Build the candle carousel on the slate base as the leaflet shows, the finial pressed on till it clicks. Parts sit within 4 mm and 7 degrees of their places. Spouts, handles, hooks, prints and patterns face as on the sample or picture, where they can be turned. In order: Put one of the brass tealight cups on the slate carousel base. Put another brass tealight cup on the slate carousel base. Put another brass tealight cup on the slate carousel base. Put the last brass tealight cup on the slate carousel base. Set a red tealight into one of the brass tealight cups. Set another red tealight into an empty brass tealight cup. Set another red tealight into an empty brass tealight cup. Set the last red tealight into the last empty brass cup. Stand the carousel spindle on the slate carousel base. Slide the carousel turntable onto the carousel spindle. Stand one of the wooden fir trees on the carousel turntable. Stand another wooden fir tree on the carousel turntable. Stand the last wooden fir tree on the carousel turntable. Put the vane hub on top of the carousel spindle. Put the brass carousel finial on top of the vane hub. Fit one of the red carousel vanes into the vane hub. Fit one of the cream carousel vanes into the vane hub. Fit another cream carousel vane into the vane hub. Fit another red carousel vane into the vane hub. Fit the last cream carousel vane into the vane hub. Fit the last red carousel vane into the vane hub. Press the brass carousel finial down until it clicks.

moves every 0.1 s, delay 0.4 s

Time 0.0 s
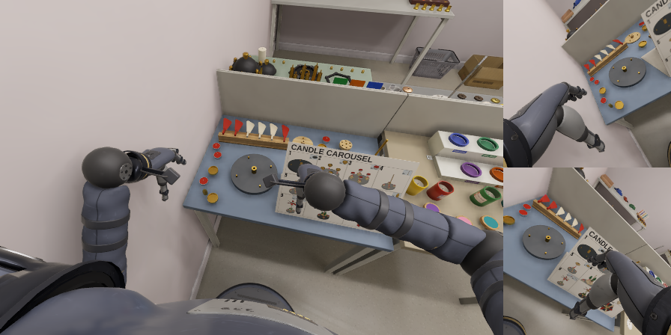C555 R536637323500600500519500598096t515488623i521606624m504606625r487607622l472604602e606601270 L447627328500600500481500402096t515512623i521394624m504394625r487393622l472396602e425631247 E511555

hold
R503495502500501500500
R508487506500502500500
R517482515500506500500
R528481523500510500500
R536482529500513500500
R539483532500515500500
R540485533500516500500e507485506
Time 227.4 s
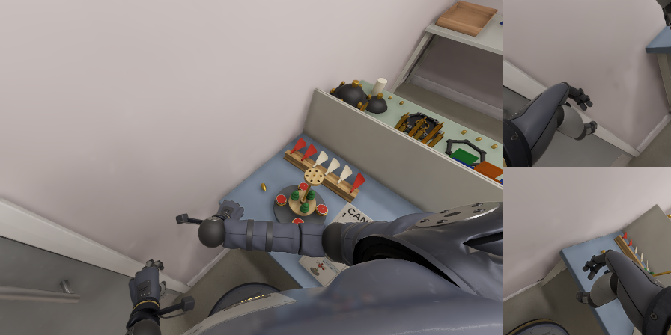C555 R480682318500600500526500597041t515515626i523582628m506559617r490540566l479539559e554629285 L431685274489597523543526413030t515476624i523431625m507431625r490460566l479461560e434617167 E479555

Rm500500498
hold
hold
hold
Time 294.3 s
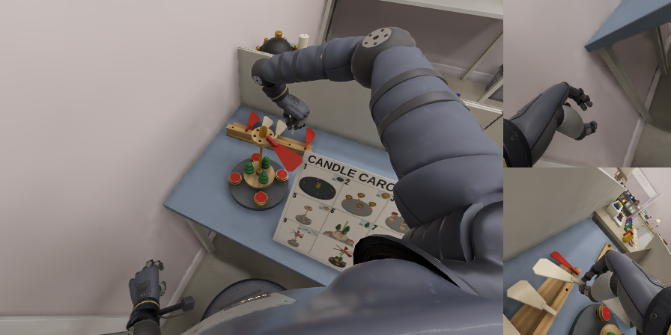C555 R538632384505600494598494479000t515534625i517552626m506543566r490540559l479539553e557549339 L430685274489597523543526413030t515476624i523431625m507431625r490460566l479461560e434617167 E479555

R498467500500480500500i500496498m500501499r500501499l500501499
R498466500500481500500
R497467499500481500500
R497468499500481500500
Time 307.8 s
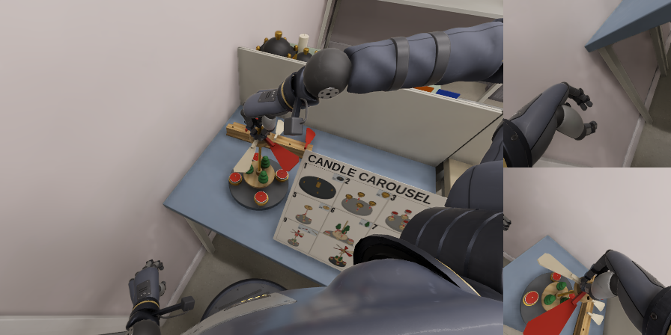C555 R504597340498599511408494538000t515539624i517549625m507543569r490541561l478540555e606534317 L430685274489597523543526413030t515476624i523431625m507431625r490460566l479461560e434616167 E479555

hold
Rt501511497i501493497
hold
R502507501
R502500501t501506498i501497499m500500501r500500501l501499501
R502492502t500498499i499506500m500500503r500500502l500500502
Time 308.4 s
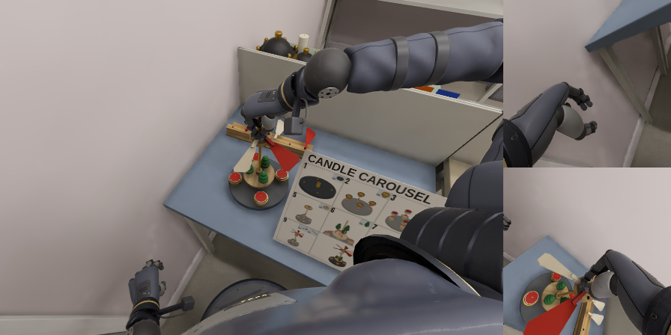C555 R504597340498599511408494538000t515538625i517549625m507543569r490541561l478540555e606534317 L430684274489597523543526413030t515476624i523431625m507431625r490460566l479461560e434617167 E479555

R499484502t500492499i498512500m500500505r499501503l500500503
R495479502t500491500i498511500r500500502
R486484503r500500502e487485507
R477490507499500500500l500500501
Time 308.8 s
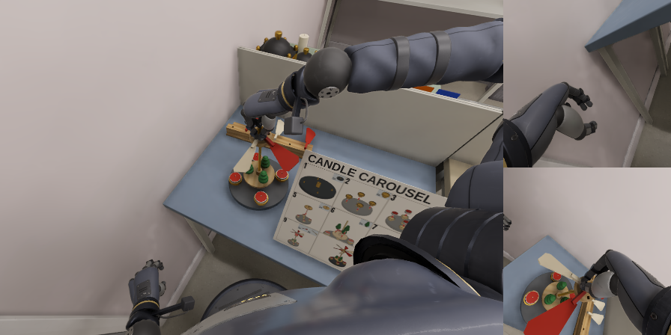C555 R505597340499599510408495539000t515539625i517550625m507543569r490541561l479540555e606534317 L430684274489597523543526413030t515476624i523431625m507431625r490460566l479461560e434616167 E479555

R470499511498501501500i500501500r500499501
R467505514498501501500r500499501l500499501
R473512517498501501500r500499501
R482517520498501502500l501499501
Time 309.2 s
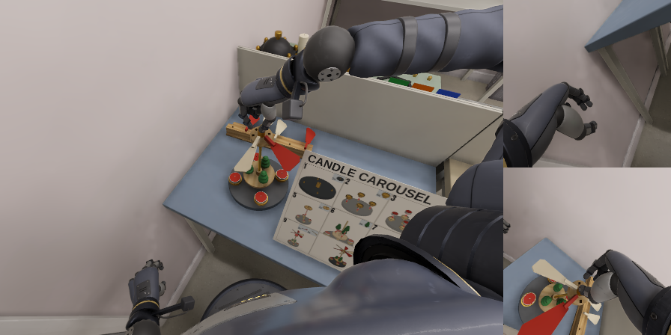C555 R501589341499599510408495539007t515531624i515562625m507543574r490541564l478540558e601529319 L430684274489597523543526413030t515476624i523431625m507431625r490460566l479461560e434616167 E479555

R493525527498501502500e488510510
R502532533498501502500e492514508
R509537537498502502500
R514537537498502502500
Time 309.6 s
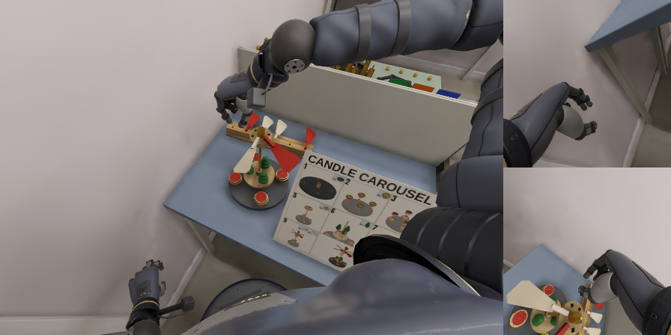C555 R489593347498600506408496540007t515531624i515562625m507543574r490540566l478539559e589528326 L431685274489597523543526413030t515476624i523431625m507431625r490460566l479461560e434616166 E479555

R518537536498502502500
R520536535498501502500
R521536535498501502500
R521535535498501502500
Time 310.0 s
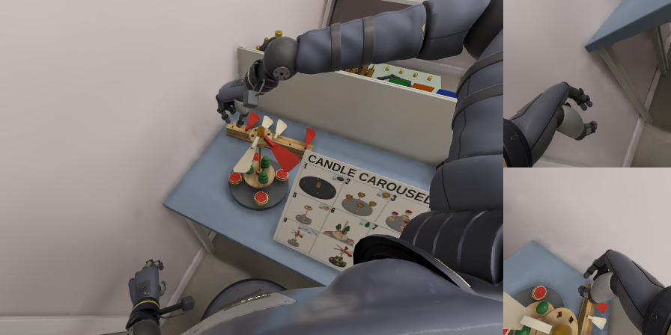C555 R490606361496600503409495542007t515531624i515562625m507543574r490540566l479539560e587536329 L430684274489597523543526413030t515476624i523431625m507431625r490460566l479461560e434616166 E479555

R522536535498501501500
R522536535
R520536533
R518535529e488528502
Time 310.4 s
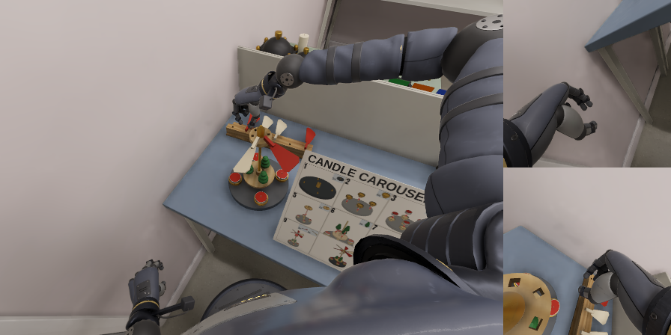C555 R498622376493600499410494544007t515531624i515562625m507543574r490540566l479539560e588548331 L430684274489597523543526413030t515476624i523431625m507431625r490460566l479461560e434616166 E479555

R514531521e488523502
R508524513
R503514506
R501503502
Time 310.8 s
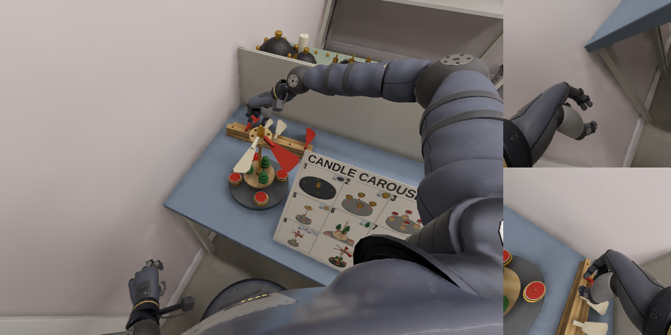C555 R506635389492600497411494545007t515531624i515562625m507543574r490540566l479539560e585559331 L430684274489597523543526413030t515476624i523431625m507431625r490460566l479461560e434616166 E479555

hold
hold
hold
hold
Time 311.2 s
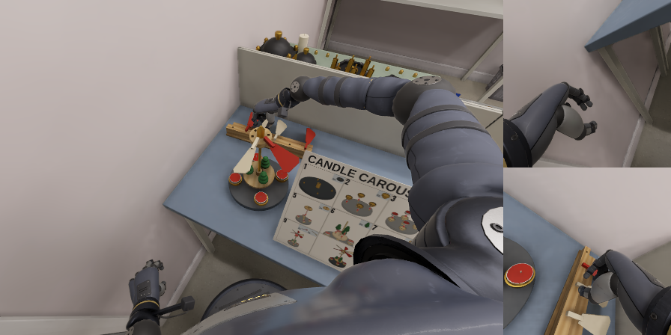C555 R510646396492600497411494545007t515531624i515562625m507543574r490540566l479539560e581567332 L430685274489597523543526413030t515476624i523431625m507431625r490460566l479461560e434617166 E479555

hold
R498506500
R497512500
R498515500
R499513500
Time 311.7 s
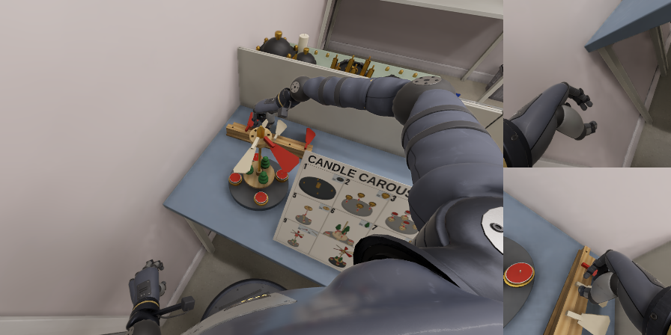C555 R510646396492600498411494545007t515531624i515562625m507543574r490540566l479539560e582567332 L430685274489597523543526413030t515476624i523431625m507431625r490460566l479461560e434617167 E479555

R501509500
R500502500
hold
hold
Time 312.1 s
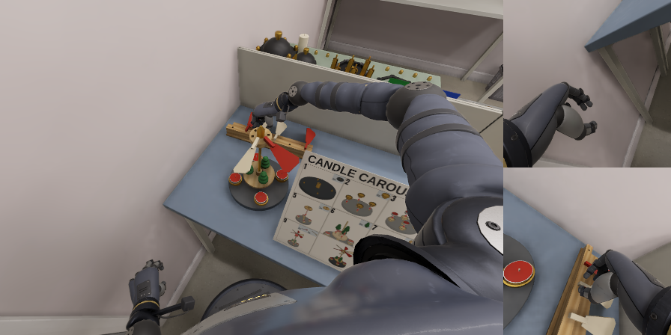C555 R509651396492600498411494545007t515531624i515562625m507543574r490540566l479539560e580570332 L430685274489597523543526413030t515476624i523431625m507431625r490460566l479461560e434617166 E479555

Rt500505500i500497500
Ri500496500
Rt500505500i500495500
Rt500505500i500495500
Rt500503500i500495500
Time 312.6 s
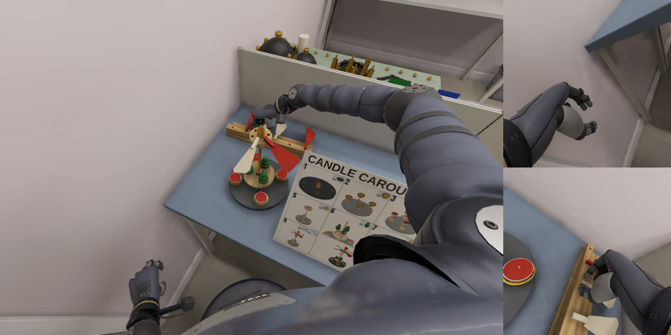C555 R509652396492600498411494545007t515531624i515562625m507543574r490540566l479539560e579572332 L430685274489597523543526413030t515476624i523431625m507431625r490460566l479461560e434617167 E479555

Rt500500499i501495500
Rt501504499i501497499
Rt501510497i501493497m500500498r500500498l500501498
R500499499t501512497i501493497m500500497r500500497l501500497
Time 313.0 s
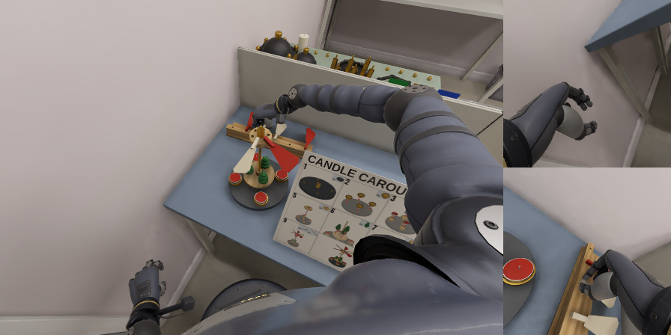C555 R509652396492600498411494545000t515536625i516557626m507543574r490540566l479539560e579572332 L430685274489597523543526413030t515476624i523431625m507431625r490460566l479461560e434617167 E479555

R500492500i501492497m500500497r500500497l501500497
R500484500m500500497r500500497l501500497
R499479498t501509497m500500497r500500497
R499476496500498500500m500500497r500500497l500500498e508483500
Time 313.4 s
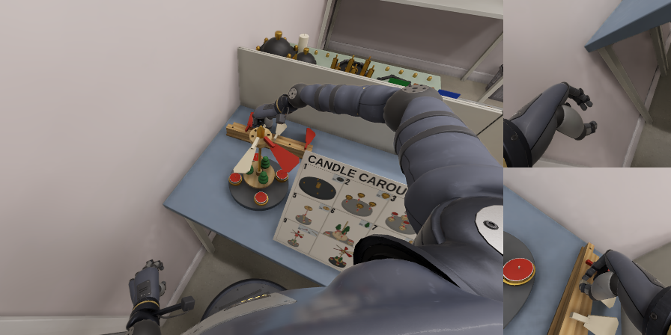C555 R509652396493600498411494545000t515537625i516555626m507543573r490540565l479539559e579572332 L430685274489597523543526413030t515476624i523431625m507431625r490460566l479461560e434617167 E479555

R499474491500493500500m500500497r500500497l500500498e508484500
R498472487500488500500e509486499
R497471481500484500500m500500497r500501498l500501498
R497469478499482500500
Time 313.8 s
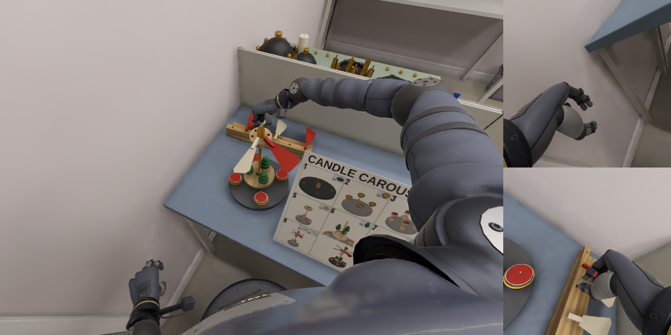C555 R509644395493600498410494544000t515538624i516556626m507544568r490540560l479539555e582566332 L430685274489597523543526413030t515476624i523431625m507431625r490460566l479461560e434617167 E479555

R496468476499481500500m500500497r499501498l500501498
R496469475500481500500
R496469475500482500500
R496470474499482500500m500501499r500502499l500501499
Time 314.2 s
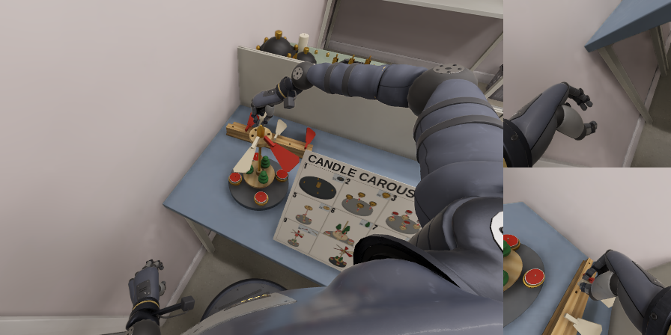C555 R508631387493600497403494523000t515538624i516556626m507544565r491541558l479540553e586560331 L430684274489597523543526413030t515476624i523431625m507431625r490460566l479461560e434616166 E479555

R495470474499482500500e503487499
R495470474499481500500e499486501
R496469474499481500500
R495470474500482500500
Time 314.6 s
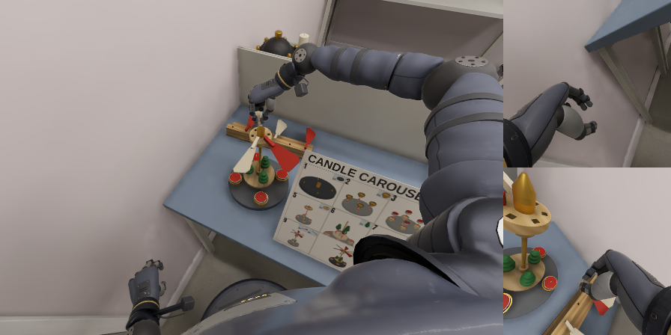C555 R507618377494600495400494496000t515538624i516556626m507544563r490541556l478541551e589556330 L430684274489597523543526413030t515476624i523431625m507431625r490460566l479461560e434616166 E479555

R496471474500482500500
R496471474499482500500
R495473475499483500500
R495477476499485500500e495490502
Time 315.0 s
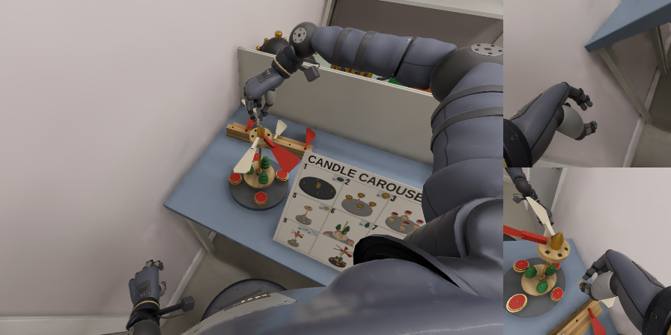C555 R505607367496600494404494472000t515538624i516556626m507545563r490543556l478542551e590552330 L430685274489597523543526413030t515476624i523431625m507431625r490460566l479461560e434616167 E479555

R497485480500489500500e497490501
R498493486500493500500e499495500
R499498493e500500500
hold
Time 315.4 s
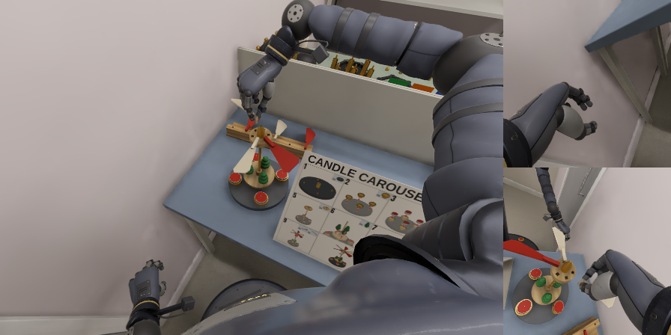C555 R503595356497600493414494449000t515538624i516556626m507545563r490543556l478542551e588549331 L430685274489597523543526413030t515476624i523431625m507431625r490460566l479461560e434617167 E479555

hold
R500500500
hold
hold
